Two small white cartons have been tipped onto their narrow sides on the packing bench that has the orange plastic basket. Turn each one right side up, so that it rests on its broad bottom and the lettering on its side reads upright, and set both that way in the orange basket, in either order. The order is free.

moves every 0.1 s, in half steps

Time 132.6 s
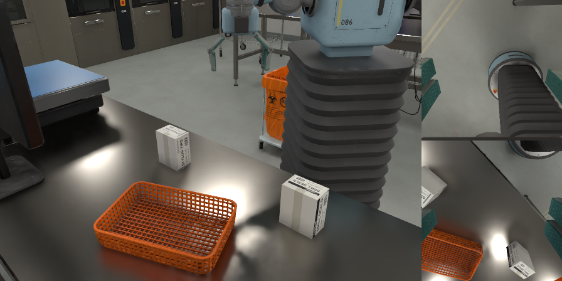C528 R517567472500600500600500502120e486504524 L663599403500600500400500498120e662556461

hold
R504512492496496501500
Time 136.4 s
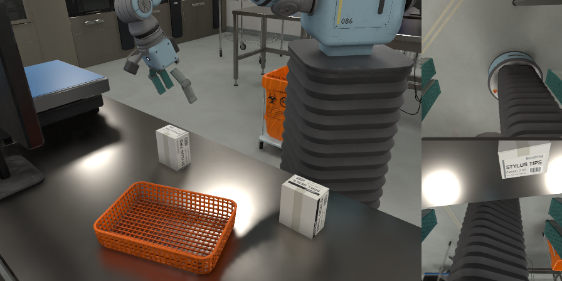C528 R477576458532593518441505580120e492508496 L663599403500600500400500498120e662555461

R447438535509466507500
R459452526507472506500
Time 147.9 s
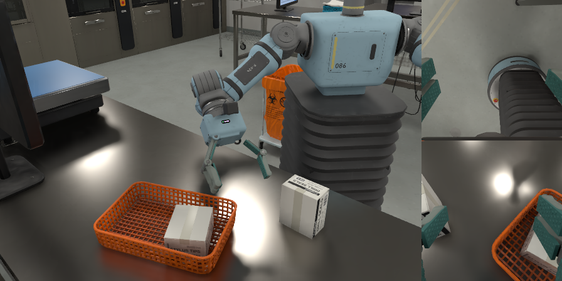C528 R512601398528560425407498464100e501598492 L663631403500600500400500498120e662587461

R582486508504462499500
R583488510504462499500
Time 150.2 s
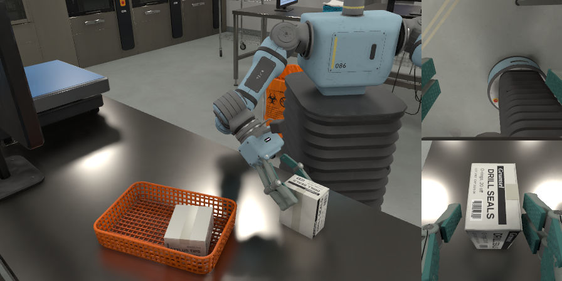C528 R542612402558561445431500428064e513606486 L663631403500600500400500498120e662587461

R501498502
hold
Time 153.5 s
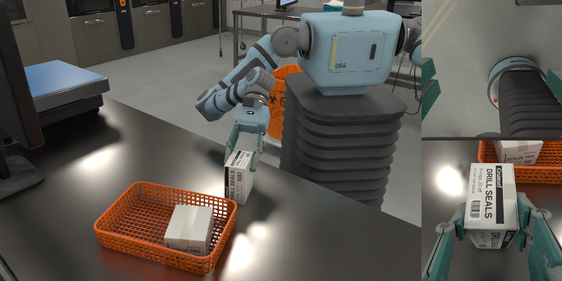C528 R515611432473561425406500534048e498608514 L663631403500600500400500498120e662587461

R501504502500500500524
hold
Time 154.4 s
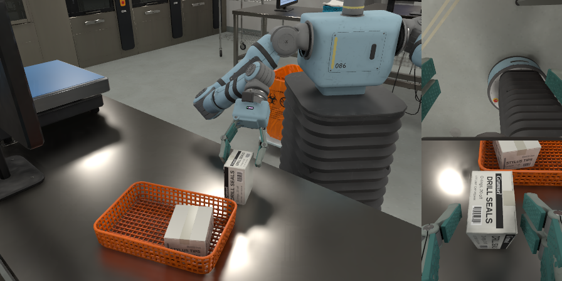C528 R515607432474562426406501535072e496605511 L663631403500600500400500498120e662587461

R497452499509508478540
R494468502512512470540
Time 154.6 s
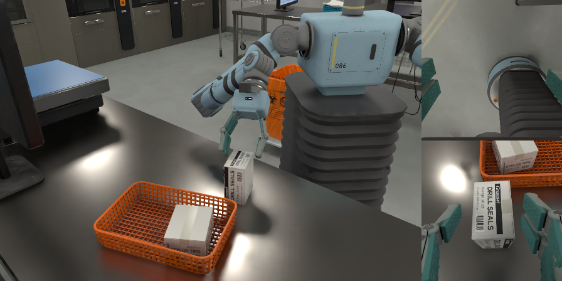C528 R515602432477567429408508538073e495600507 L663631403500600500400500498120e662587461

R493486503512514468540
R494494502512514468535
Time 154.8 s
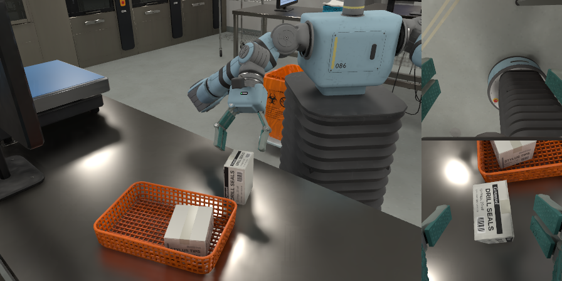C528 R514600432480571433410515542094e492595505 L663631403500600500400500498120e662587461

R494496502512514470500
R497498503512514470500
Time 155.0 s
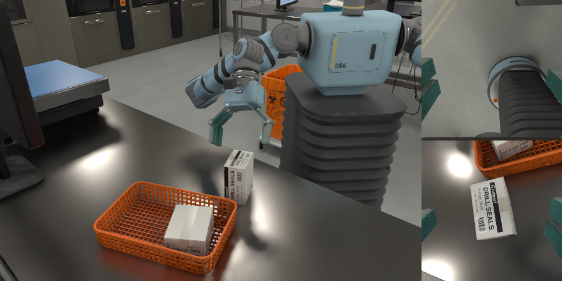C528 R513600433487578439417525549120e491592504 L663631403500600500400500498120e662587461

R497498503512514470500
R496498501514514469500
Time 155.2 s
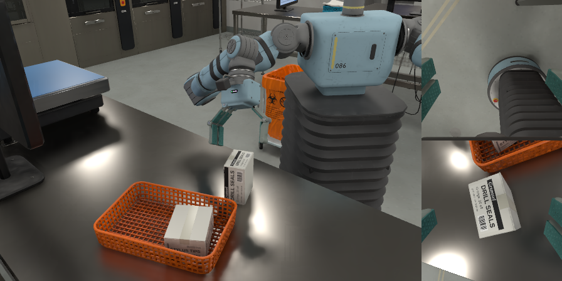C528 R513599433493582443423532555120e490590504 L663631403500600500400500498120e662587461

R498498501514514469500
R499498503512516470500
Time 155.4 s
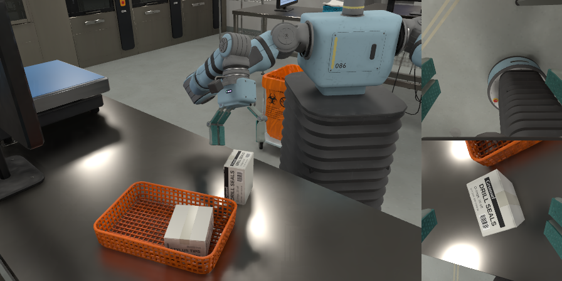C528 R513599433501586448431538561120e490589503 L663631403500600500400500498120e662587461

R499498503512516470500
R498498501512514470500
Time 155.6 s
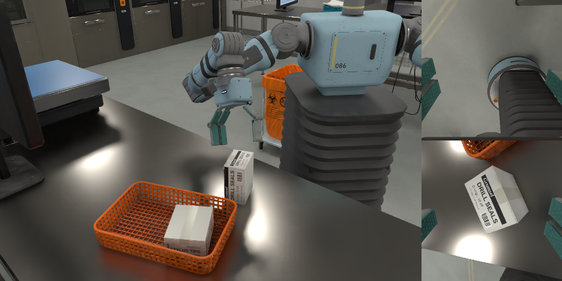C528 R513599433508588452440542568120e490587503 L663631403500600500400500498120e662587461

R501498502512514470500
R503498501514514469500
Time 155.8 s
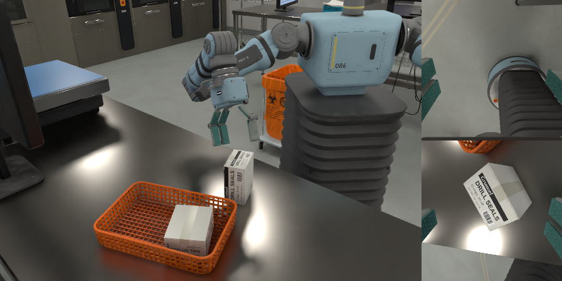C528 R512599433514588455446545572120e490586503 L663631403500600500400500498120e662587461

R502500499514514469500
R502500499512514470500
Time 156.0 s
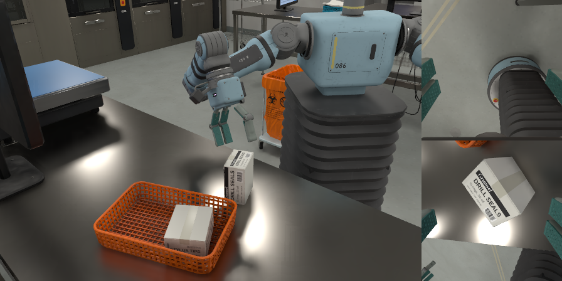C528 R513599433525588460459547578120e490586502 L663631403500600500400500498120e662587461

R501500502513514472500
R501498502515514471500
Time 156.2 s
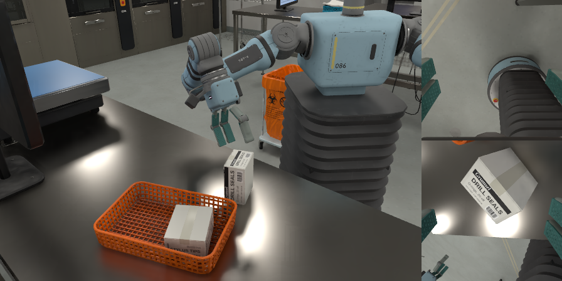C528 R513599433533587463469547583120e490586502 L663631403500600500400500498120e662587461

R500498500515514471500
R502498499515514471500
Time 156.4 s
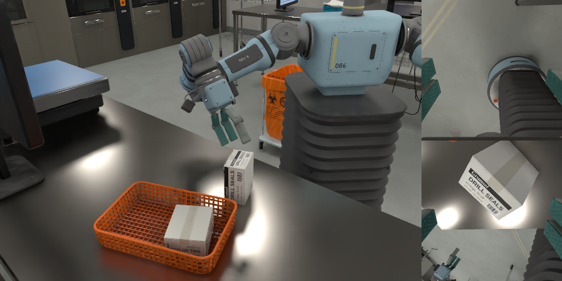C528 R513599433539585466476545586120e490586501 L663631403500600500400500498120e662587461

R502498499515516471500
R499498498515516471500
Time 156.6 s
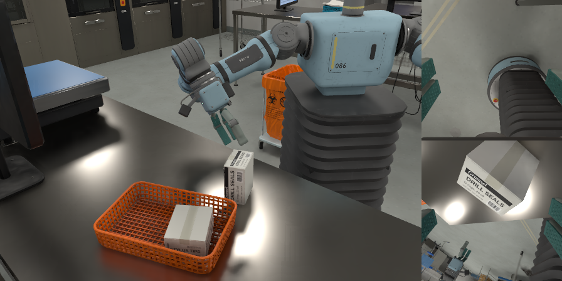C528 R513599433547582469486542590120e490586500 L663631403500600500400500498120e662587461

R499496498514514469500
R499496498514514469500
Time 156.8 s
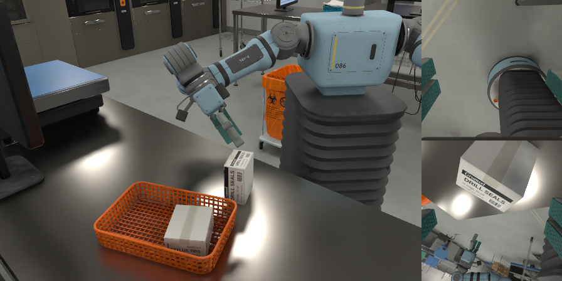C528 R513598433555578470496538593120e491586500 L663631403500600500400500498120e662587461

R499496496515514471500
R498496494515514471500
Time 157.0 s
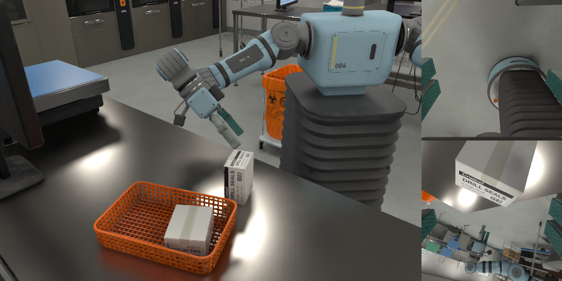C528 R513598433564571472508530595120e491586499 L663631403500600500400500498120e662587461

R498498494515516471500
R497496493515516471500
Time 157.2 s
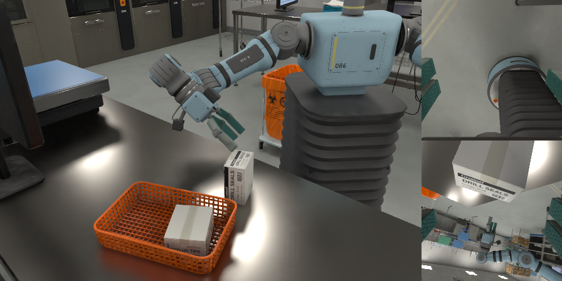C528 R512597432571565472516523596120e491586498 L663631403500600500400500498120e662587461

R496496491515514471500
R498496488515514471500
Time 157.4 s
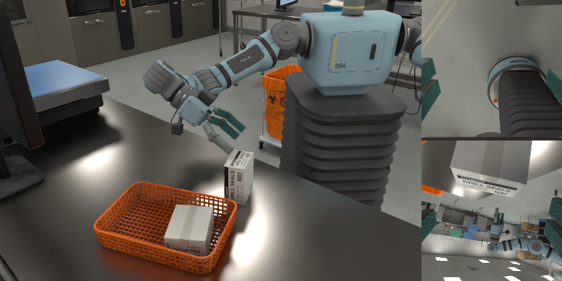C528 R512597431576558472524515596120e492587497 L663631403500600500400500498120e662587461

R497496486515514471500
R498496488511512477500
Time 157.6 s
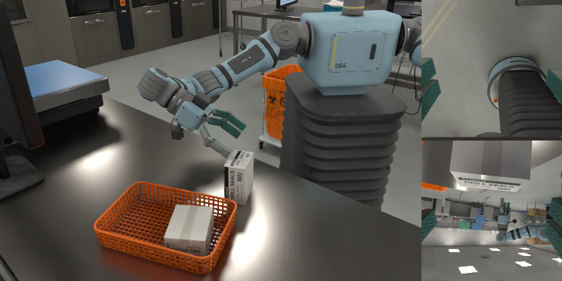C528 R511596429581551471530506595120e493587495 L663631403500600500400500498120e662587461

R498498490507508485500
R500498494505504490500
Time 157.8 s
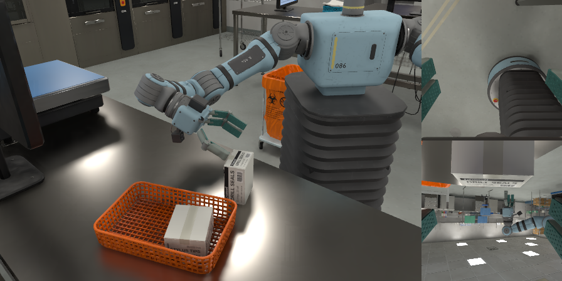C528 R511596428584546470533501594120e494587494 L663631403500600500400500498120e662587461

hold
hold
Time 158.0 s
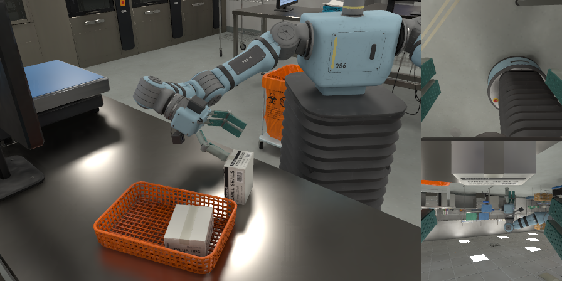C528 R511596428584545470534499594120e494587494 L663631403500600500400500498120e662587461

hold
R503522501499502503490
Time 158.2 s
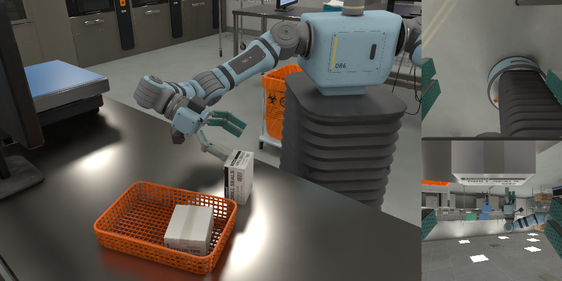C528 R511596428584545470534499594120e494587494 L663631403500600500400500498120e662587461

R503544501
R501552502
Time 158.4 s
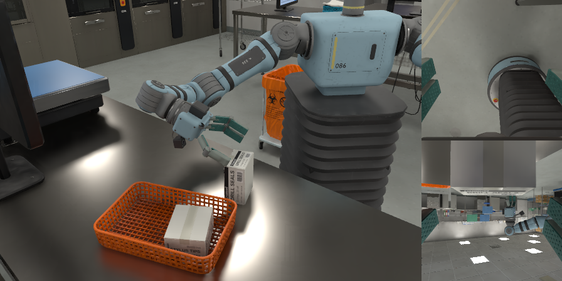C528 R512601428584545469535500594112e494589496 L663631403500600500400500498120e662587461

R501554502
R501542502501502502500
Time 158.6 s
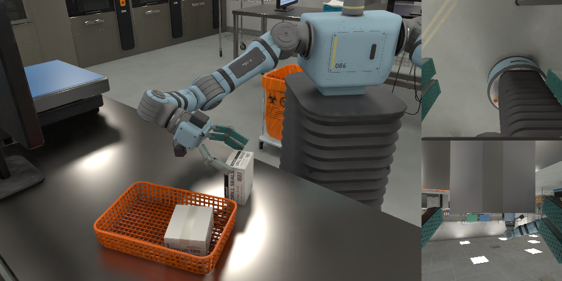C528 R512607428584545469535500594110e495591496 L663631403500600500400500498120e662587461

R501528502
R501512502
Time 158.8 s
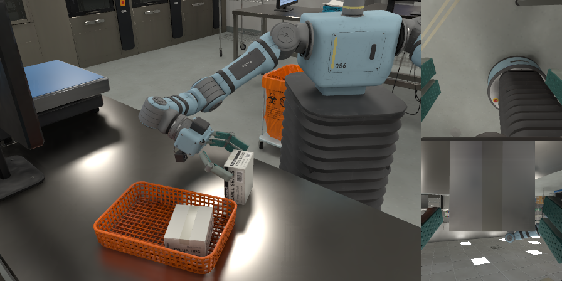C528 R512610428583546469535500594110e495593497 L663631403500600500400500498120e662587461

hold
hold
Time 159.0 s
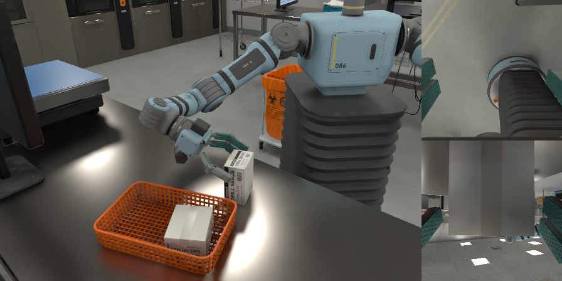C528 R512611428583546469535500594110e495593497 L663631403500600500400500498120e662587461

R500500500500500500460
R500500500500500500460
